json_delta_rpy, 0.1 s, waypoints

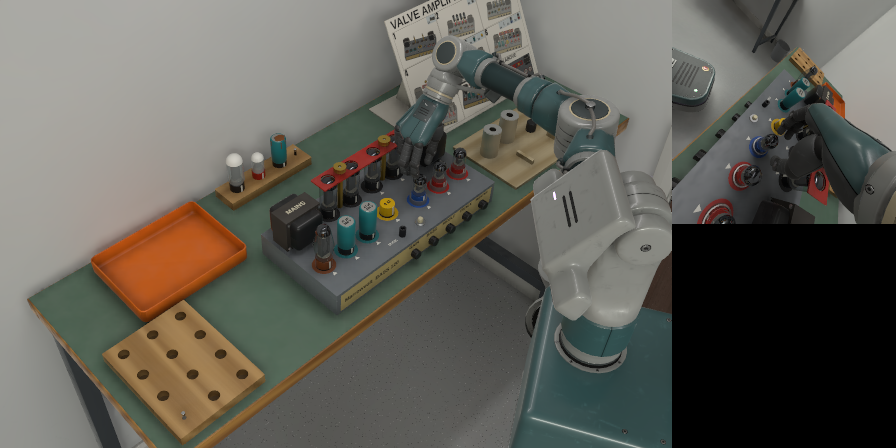R 379 -597 144, 2 0 -100, 38 92 0, 35, tips 15 22 124, 24 72 126, 7 72 126, -10 40 66, -21 39 60. Base. Camera 151 604 1175, 23 -67 -70, -95 -32 0

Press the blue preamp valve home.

{"arm": {"position": {"x": 1.0, "y": -10.2, "z": -1.0}, "rotation": {"roll": 0.0, "pitch": 0.5, "yaw": 9.0}, "thumb": {"thumb_x": 0.0, "thumb_y": 0.0, "thumb_z": 0.8}, "index": {"index_x": 0.0, "index_y": 0.1, "index_z": 0.0}, "middle": {"middle_x": 0.0, "middle_y": -0.1, "middle_z": 0.0}, "ring": {"ring_x": -0.1, "ring_y": 0.2, "ring_z": -0.4}, "little": {"little_x": 0.3, "little_y": -0.1, "little_z": 0.1}}}
